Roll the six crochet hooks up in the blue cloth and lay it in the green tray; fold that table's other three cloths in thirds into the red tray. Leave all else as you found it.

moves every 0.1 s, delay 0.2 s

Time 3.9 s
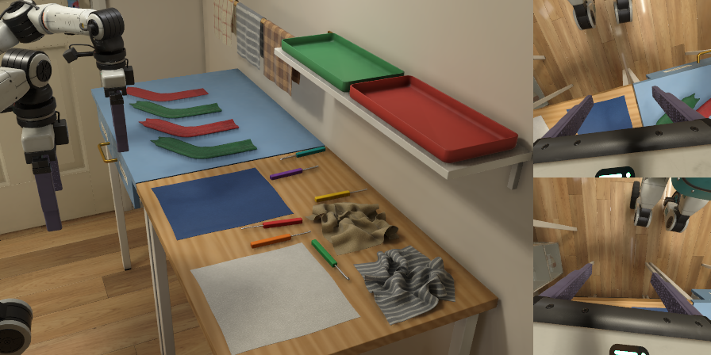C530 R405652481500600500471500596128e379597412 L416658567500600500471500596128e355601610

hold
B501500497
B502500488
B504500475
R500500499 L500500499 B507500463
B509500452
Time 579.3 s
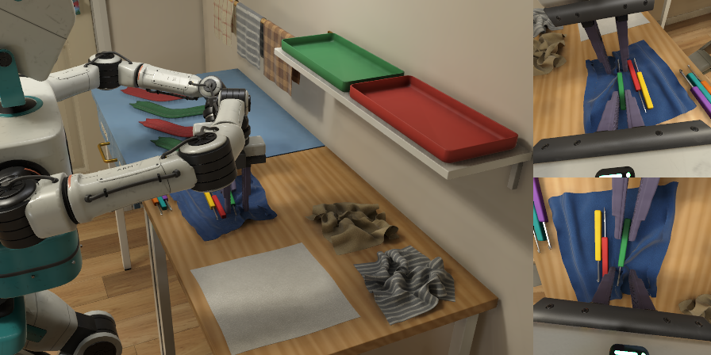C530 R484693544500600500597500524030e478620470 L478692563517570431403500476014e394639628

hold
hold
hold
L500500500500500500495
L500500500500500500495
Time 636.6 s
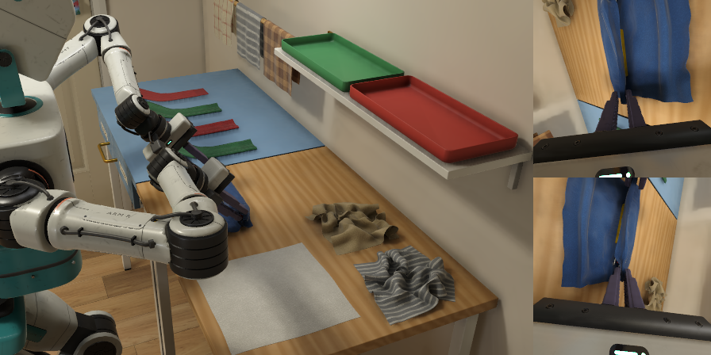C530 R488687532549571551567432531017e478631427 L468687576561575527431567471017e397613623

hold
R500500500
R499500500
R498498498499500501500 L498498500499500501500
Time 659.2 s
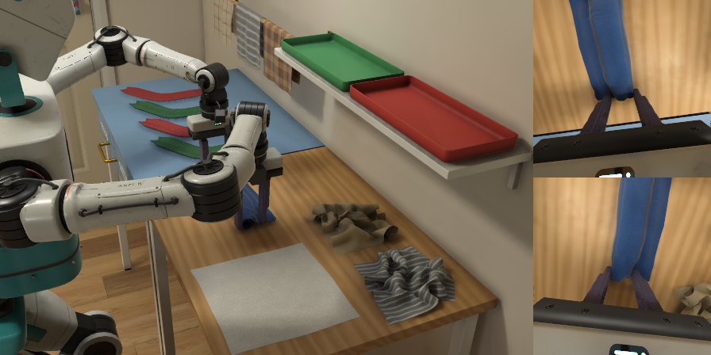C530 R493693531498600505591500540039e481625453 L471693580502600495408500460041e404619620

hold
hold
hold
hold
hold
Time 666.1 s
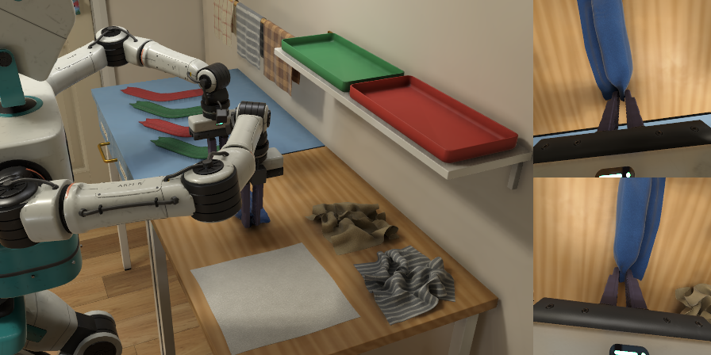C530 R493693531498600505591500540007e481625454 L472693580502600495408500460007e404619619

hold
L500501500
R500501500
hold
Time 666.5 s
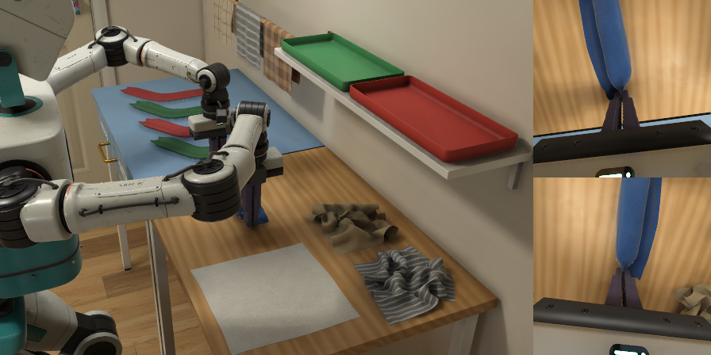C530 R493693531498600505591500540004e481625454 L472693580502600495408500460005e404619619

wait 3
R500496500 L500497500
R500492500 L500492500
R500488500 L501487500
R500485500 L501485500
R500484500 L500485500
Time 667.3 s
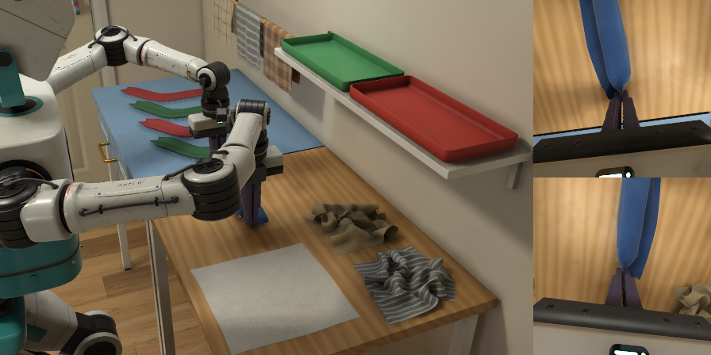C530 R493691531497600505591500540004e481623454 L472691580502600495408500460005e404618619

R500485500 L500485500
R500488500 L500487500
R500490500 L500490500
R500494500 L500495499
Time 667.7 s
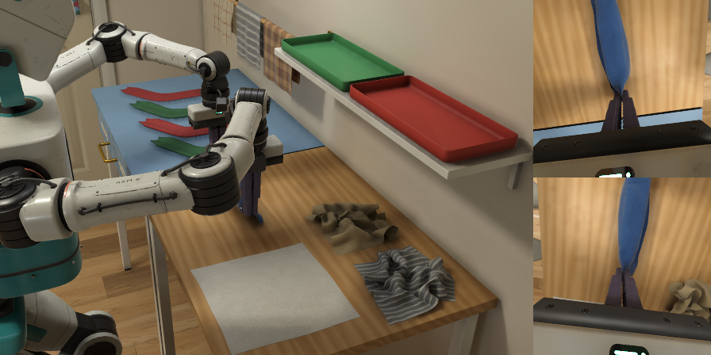C530 R493685531498600505591500540004e481621454 L472685580502600495408500460005e404615619

hold
L500500500
hold
hold
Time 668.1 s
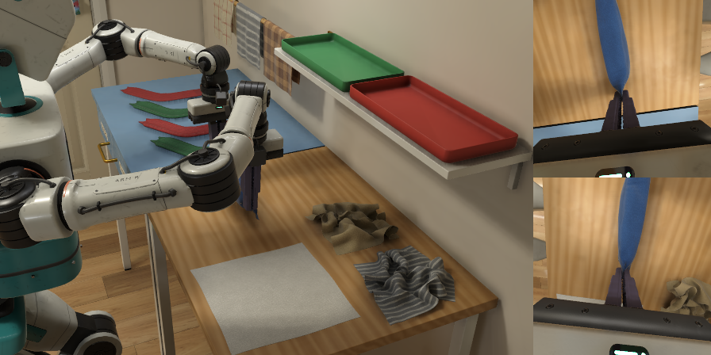C530 R493683531498600505591500540004e481620454 L472683580502600495408500460005e404615618

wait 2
R500497500 L500497500e500494499
R500492500e500491499 L500491500e500488499
R500485500e500484499 L500485500e500484499
R500480499e500481499 L500480500e500481500
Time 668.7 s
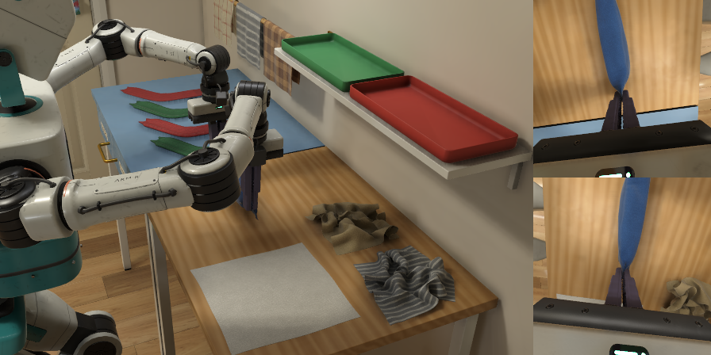C530 R493682531497600505591500540004e481618454 L472682580502600495408500460005e404612618

R500476500e500478499 L500476500e500478500
R500474500e500476500 L500474500e500476499
R500475500e499477500 L500475500e500477499
R500479500e500480500 L500480500e500481500
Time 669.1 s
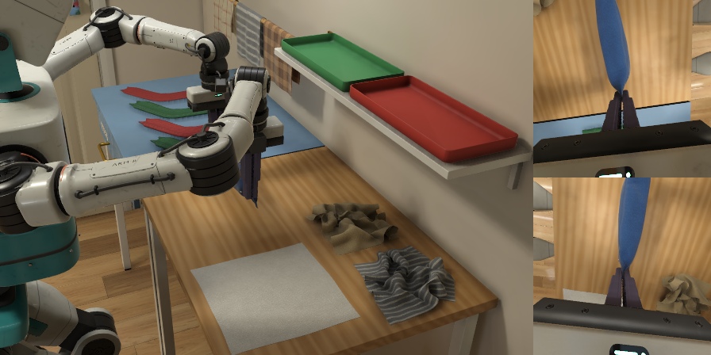C530 R493672531498600505591500540004e481608454 L472672580502600495408500460005e404602618

R500481500e500481500 L500481500e501481500
R500481500e500480500 L500480500e500480500
R500481500e500480499 L500481500e500480500
R500479500e500479500 L500480500e500480500
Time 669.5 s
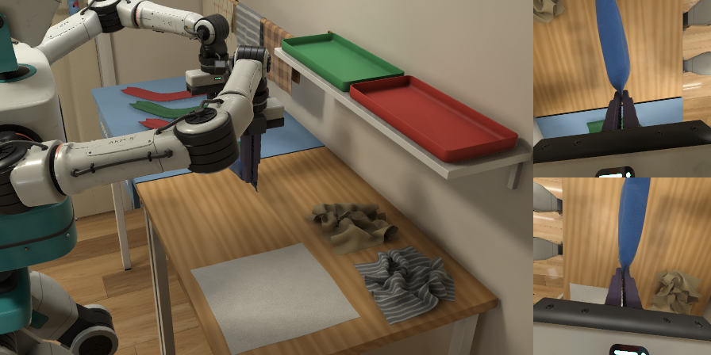C530 R493662531498600505591500540004e480599454 L472662580502600495408500460005e404593618

R500479500e500480500 L500479500e500480500
R500481500e500481500 L500481500e500481500
R500482500e500482500 L500482500e500481500
R500481500e500481500 L500481500e500481500
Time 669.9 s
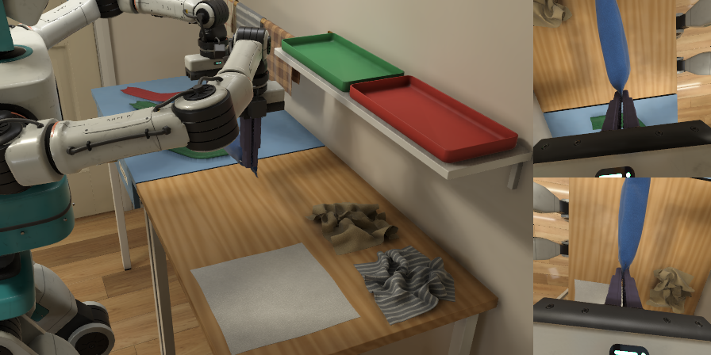C530 R493653531498600505591500540004e480590454 L472653580502600495408500460005e404585618

R500481500e500481499 L500480500e500481500
R500481500e500481499 L500481500e500481500
R500481500e500481499 L500482500e500481500
R500484500e500482499 L500484500e500482500
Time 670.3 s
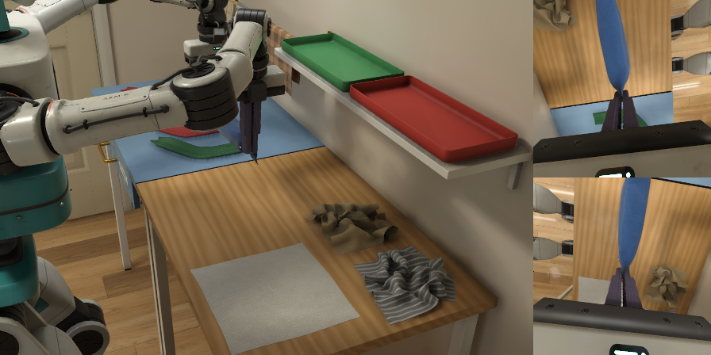C530 R493645531498600505591500540004e480582454 L472645580502600495408500460005e404576618

R500489500e501485499 L499489500e500485501
R500495500 L499495500
hold
hold
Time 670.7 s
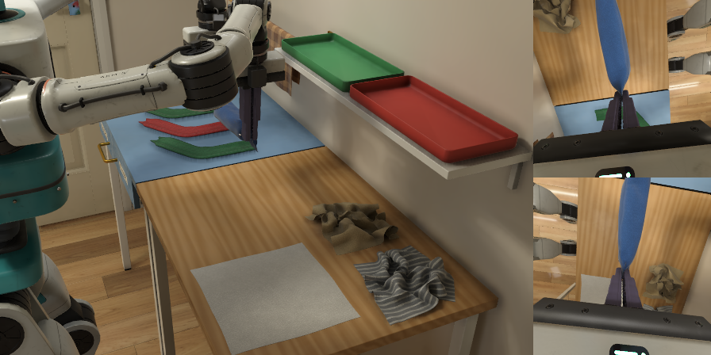C530 R493639531498600505591500540004e481576454 L472639580502600495408500460005e404570618

hold
hold
hold
hold
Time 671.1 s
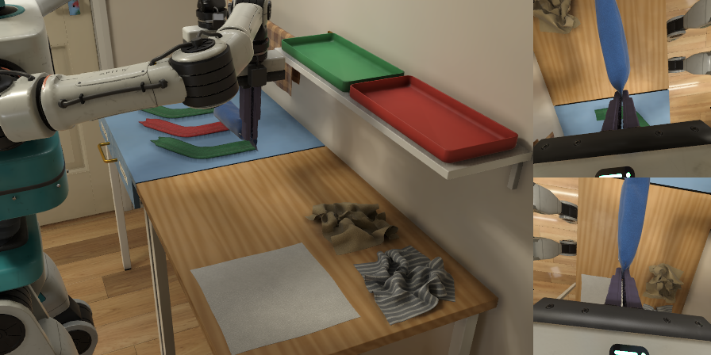C530 R493639531498600505591500540004e481576454 L472639580502600495408500460005e404570618

R502487501502500496500 L503487501502500496500
R505473502503500493500 L506473502503500493500
R508463503504500491500 L508463502503500492500
R509459504503500491500 L510459504504500492500
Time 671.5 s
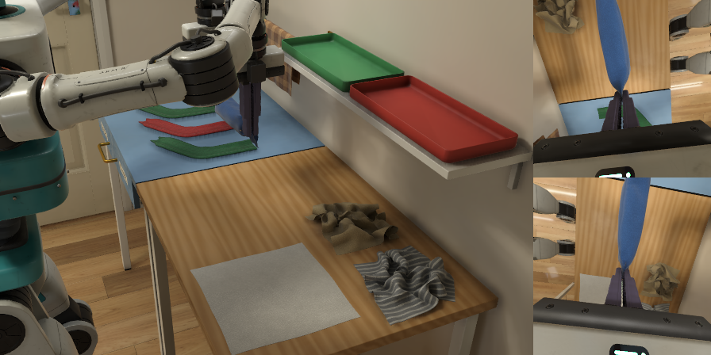C530 R494633532503600507591494540004e480573453 L473633581508600498408506460005e402567618

R511458505503500492500 L511458505504500492500
R513460506503500492500 L513460505504500491500
R518465507504500491500 L519465507504500491500
R524470510504500491500 L524470509504500491500
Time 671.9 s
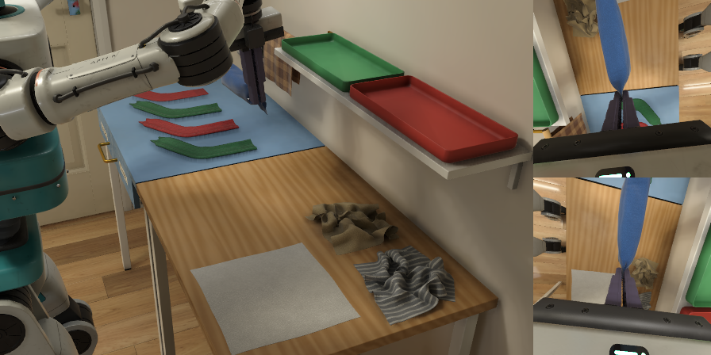C530 R499615534516598512590481540004e478565453 L478615583520598503410520461005e400560617

R529473512504500491500 L529473512504500491500
R532475513504500490500 L532475513504500491500e505490489
R532478513504500490500 L533478513504500490500
R531483512504500491500 L532483512504500490500
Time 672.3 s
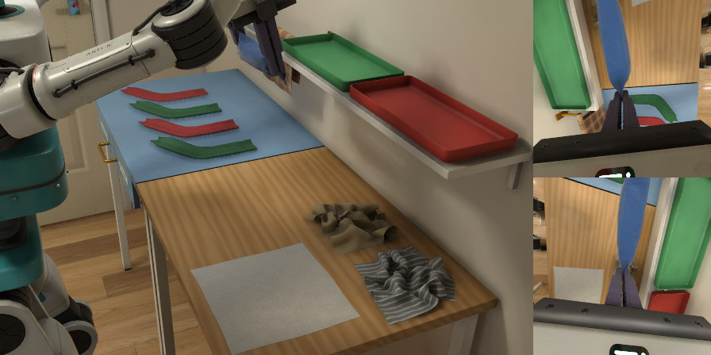C530 R511603539529594518586466538004e476560456 L490603588532594509414533462005e402556613

R531491513504500492500 L530491512503500492500
R530498513502500494500 L529498512502500495500
R530502512502500495500 L530502513502500496500
R530502512502500496500 L530502513502500495500
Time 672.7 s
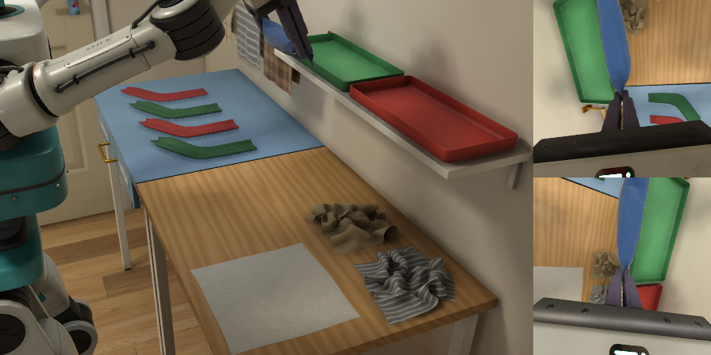C530 R524598545538590522582456537004e475560462 L504598594542590513418544464005e406556608

R529502511502501496500 L528502511502500495500
R526502511502501495500 L525501510502500495500
R522501509502500495500 L522501509502500496500
R517500507502500496500 L517500507502500496500
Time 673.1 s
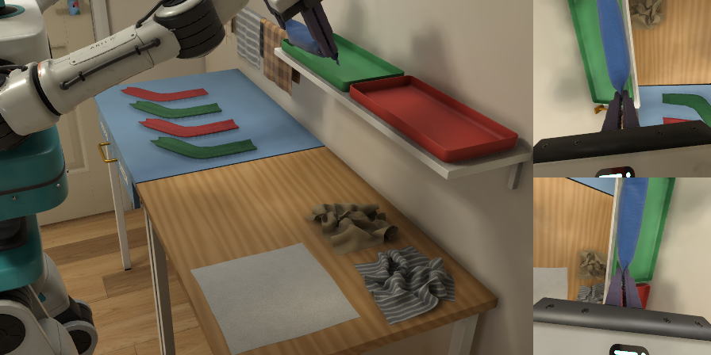C530 R537600550543587524580450535004e474563470 L516600599547587515420549465005e413559603

R509500504 L509500504
hold
R500499500500500499500 L500499500500500499500
hold
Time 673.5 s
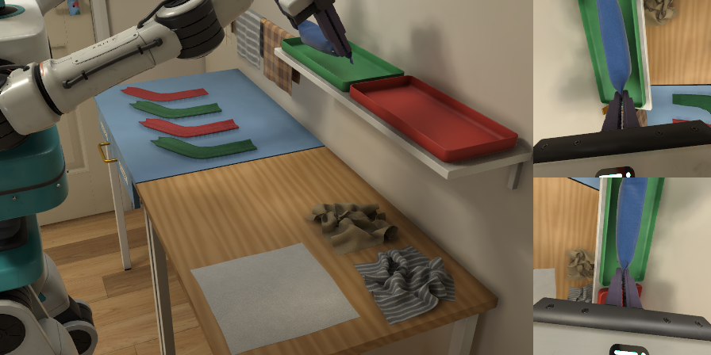C530 R542600552546585526578447534004e474564472 L521600601550585517422553466005e415560601

hold
L500500500
hold
hold
R500500500
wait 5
R501504500 L501504501
R503509501 L503508501
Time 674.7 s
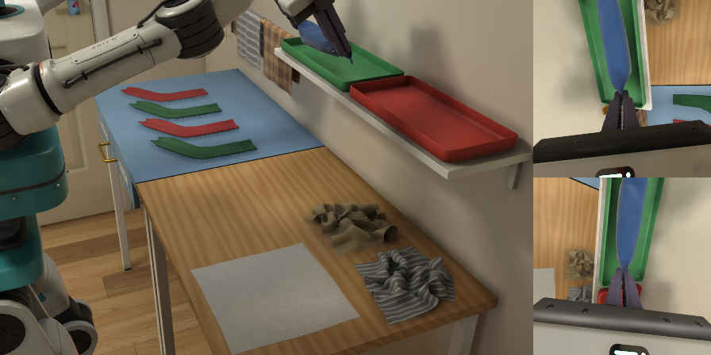C530 R542600552547585526578447534004e474564472 L521600601550585517422553466005e415560602

R505512502 L504512502
R505513503 L505513502
R505513502 L504514503
R505513502 L504513502
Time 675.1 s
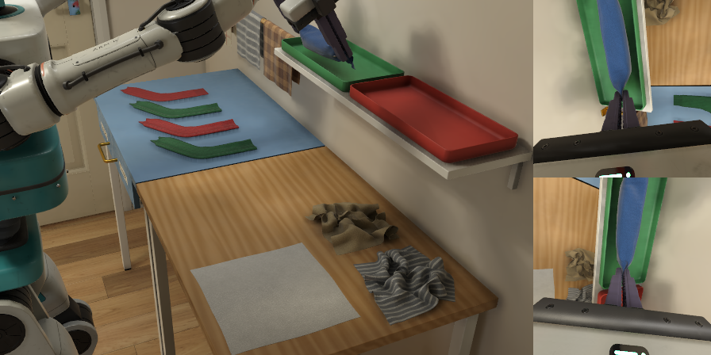C530 R543604553546585526578447534004e475566473 L522604602550585517422553466005e415563602

R504511502 L504510502500500499500
R503508502 L504508502
R503507502 L504507502
R504506502 L504506501
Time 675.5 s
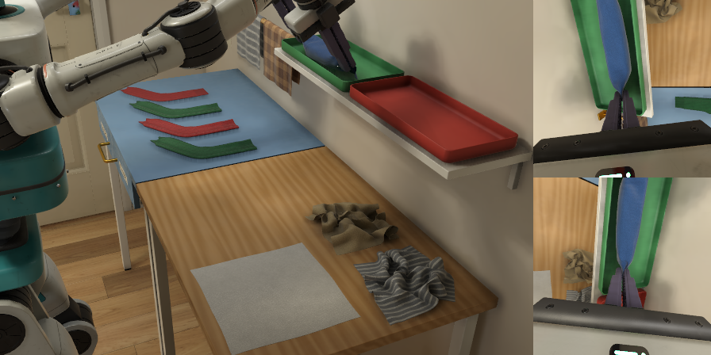C530 R545609554546585526578447534004e475569474 L524609602551585517423553466005e416565602

R505505502 L504505502
R505503502 L505504502500500500500
R505502502500500501500 L506503502500500501500
R505503502 L506502502
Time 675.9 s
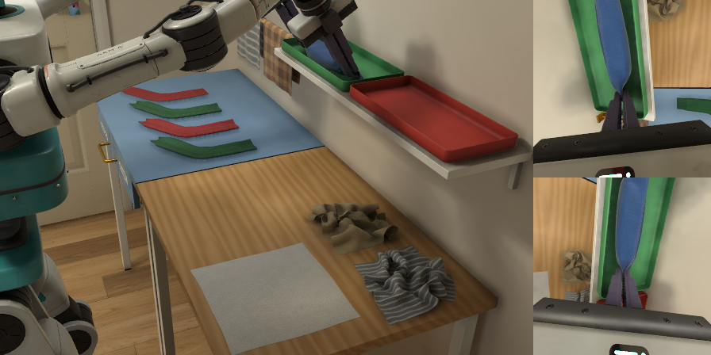C530 R547612554546585526578447534004e475570476 L526612603551585517423553466005e418567601

R506503502 L505502503
R506502503500500500500 L505502502500500500500
R506502503 L506502502
R506502503 L506503502500500501500
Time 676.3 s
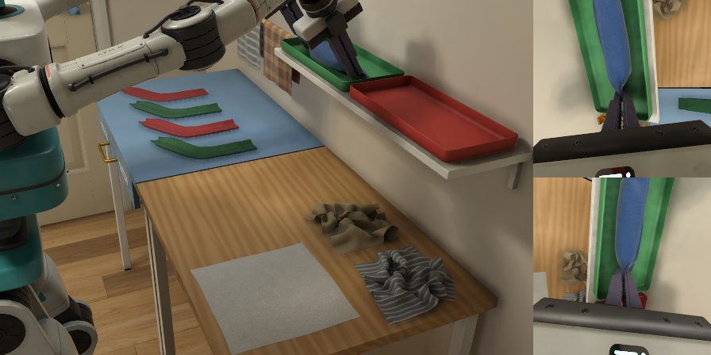C530 R549613555545585526578448534004e473571481 L528613604550585516422552466005e421568597

R506502502500500500500 L506503503
R506502502499500501500 L506502502500500500500
R506501502e480503536 L506501502
R502502502e478502536 L504501502500500500500
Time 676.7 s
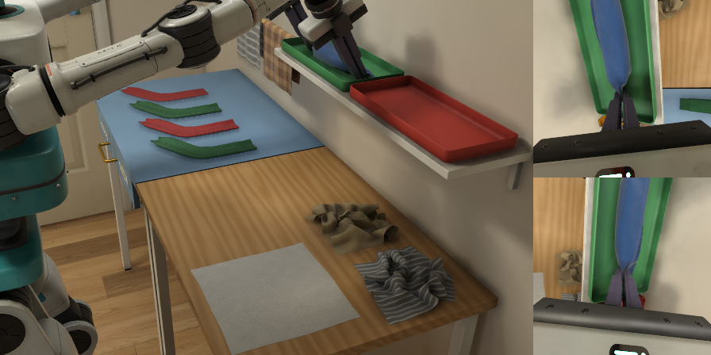C530 R552614556544586526579449535004e469572489 L530614605549586516421551466005e424570592

R501503500e485502524 L502501501
Re494500510
hold
hold
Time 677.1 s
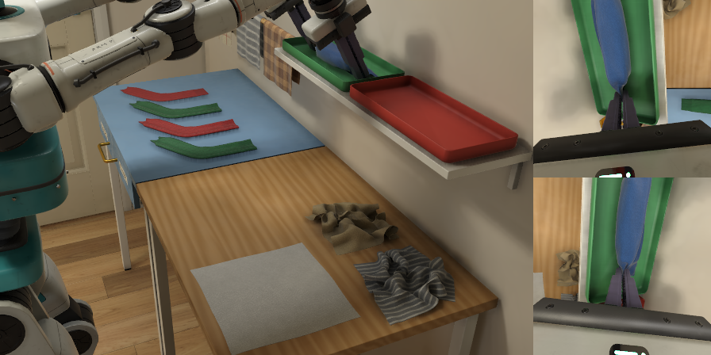C530 R552614557544586525579449535004e462573499 L532614606549586516421551466005e426571588

hold
R503500501501500499510e512501486 L502500501500500500510
R505499501501500498513e520503476 L503499502500500499513
R505498500501500498500e514502478 L504498501501500497500
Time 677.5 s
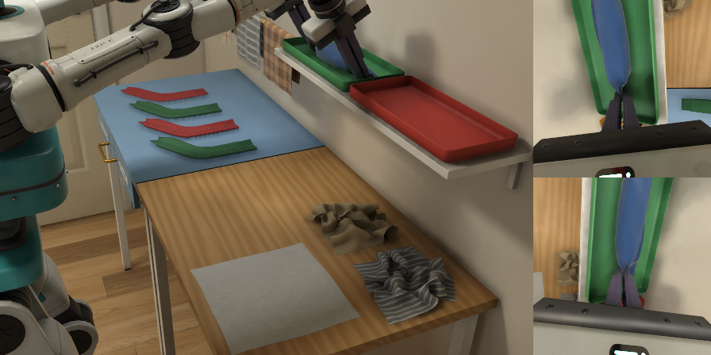C530 R553614557544586525579449535004e464573496 L532614606549586516421551466005e426571587

R504496501501500497522 L503500502501499497510
R504497502501500497500 L503500503501500498500
R503500500501500498500 L503501502501500498500
R504500499 L503501503
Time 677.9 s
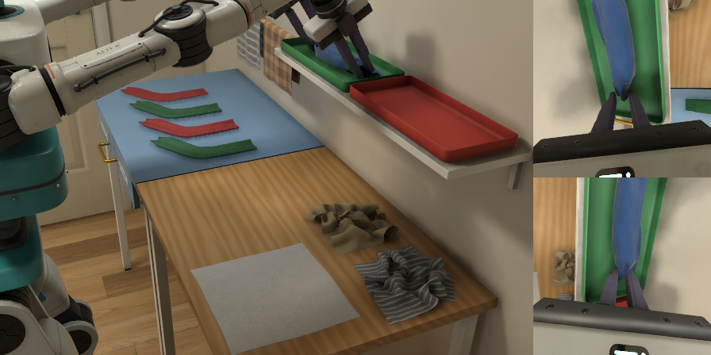C530 R554613557548584526577446534025e470574489 L533613607551584517423554466026e425571590

R503499498500500500503 L500500504
R502499496 L498500505
R501499494 L497499507500500500503
R501498493 L497498506
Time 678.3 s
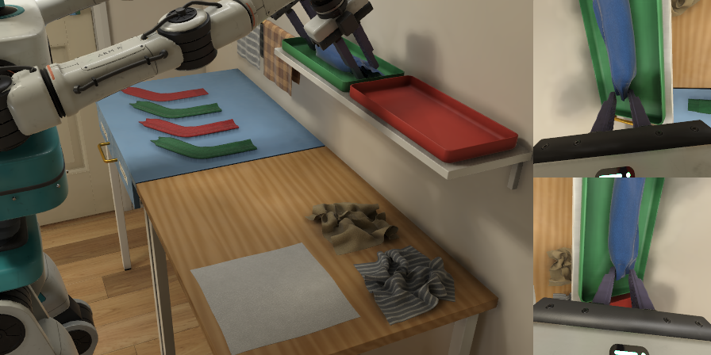C530 R555612557549583527576445534028e471574487 L533612608553583518424555466026e424570592

R502497492 L496497505
R501497493 L496497505
R500496494 L495496504
R496491494 L493491500
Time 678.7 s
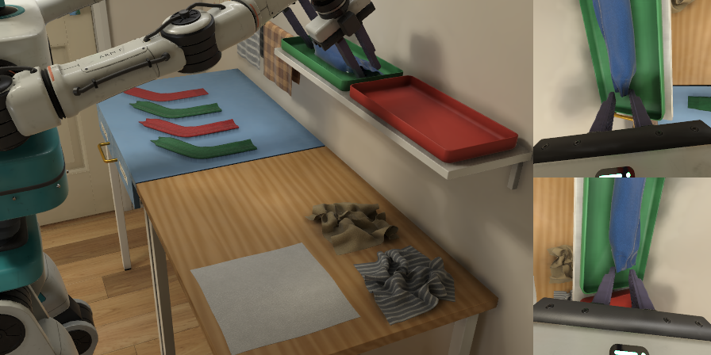C530 R556611553549583527576445534028e473573482 L531612610553583518424555466029e422570595

R491485493 L490485498
R488480493 L487480495
R487478493 L486478495
R488480494 L487480496
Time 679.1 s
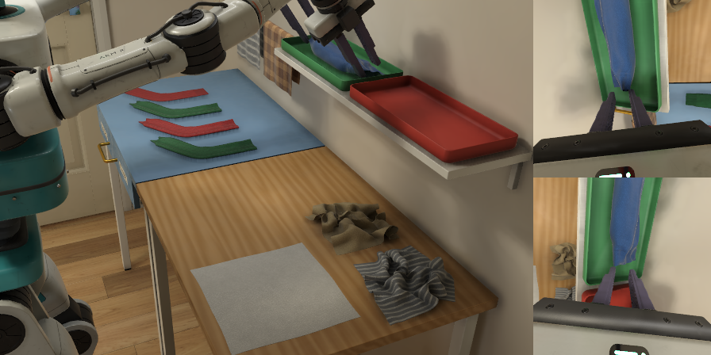C530 R554607551549583527576444534028e475571476 L528607610553583518424555466029e418566600

R491485495 L490484496
R495492497 L494491497
R498498498
R500500500
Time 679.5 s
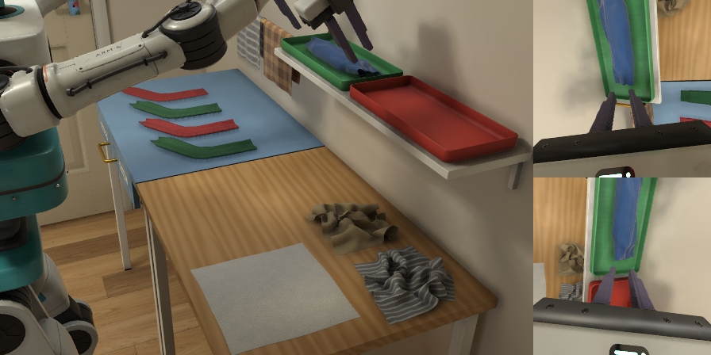C530 R549599548549583527576444534028e475567472 L523598608553583518424556466029e415562602

hold
hold
hold
R492499497500500501503 L493500495499500501500
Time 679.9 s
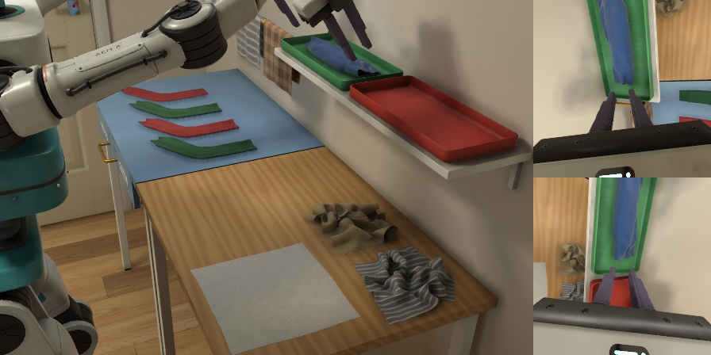C530 R549598548549583527576445534028e475567472 L523598608553583517424555466029e415562602

R483499493500500503500 L484499490499500502503
R476497490500500503500 L477497487499501503500
R471497489499499503504 L473497485498501503500
R468498488499499504500 L470498483498500503500
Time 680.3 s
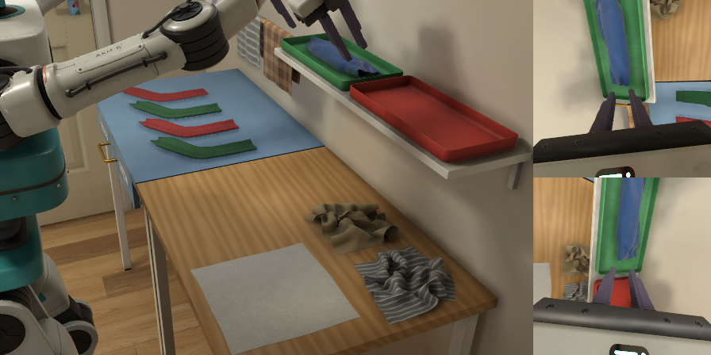C530 R544598546547584527578447534031e477567466 L518598605551584517423554466032e411560606

R466498487499500504500 L468498482498500503500
R467498486499500504500 L469498481498501504500
R468500487499499504500 L470499482498501504500
R469505488498499505500 L471504483498500505500
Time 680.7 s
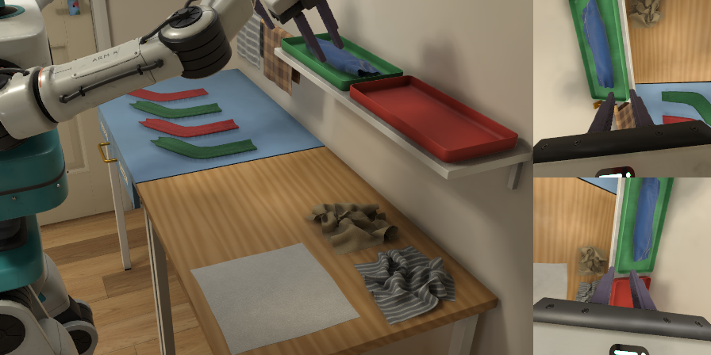C530 R530597540543586526579450535032e478566455 L505597597548587514421550465032e403557612

R469510489497500506503 L472509483497500506503
R469514488497500507500 L472515483497500506500
R469518487498500507500 L471518483497500506500e491500507
R469520487498500506500 L470520482497500506500e491500506
